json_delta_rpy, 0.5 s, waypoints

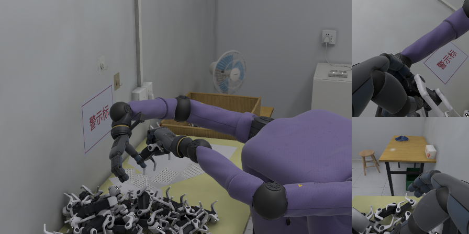R 583 -283 1020, -32 50 -81, 90 44 -8, 76, tips 18 -6 106, 26 86 107, 7 86 107. L 501 -298 1078, 29 -70 -66, -16 64 -75, 23, tips 17 -19 105, 26 -58 106, 7 -58 106. Camera 1238 1221 1778, -44 -83 -34, -88 48 -1

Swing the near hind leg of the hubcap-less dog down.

{"right": {"position": {"x": 7.7, "y": 17.9, "z": 27.3}, "rotation": {"roll": -2.2, "pitch": 6.3, "yaw": 6.4}, "thumb": {"thumb_x": -1.1, "thumb_y": 0.1, "thumb_z": -0.4}, "index": {"index_x": 0.0, "index_y": 0.2, "index_z": 0.0}, "middle": {"middle_x": 0.0, "middle_y": 0.2, "middle_z": 0.0}}, "left": {"position": {"x": 0.1, "y": 0.0, "z": 0.4}, "grip": 0.10, "thumb": {"thumb_x": 2.8, "thumb_y": -29.5, "thumb_z": -10.6}, "index": {"index_x": 0.0, "index_y": 19.7, "index_z": -9.2}, "middle": {"middle_x": 0.0, "middle_y": 10.4, "middle_z": -3.2}}}
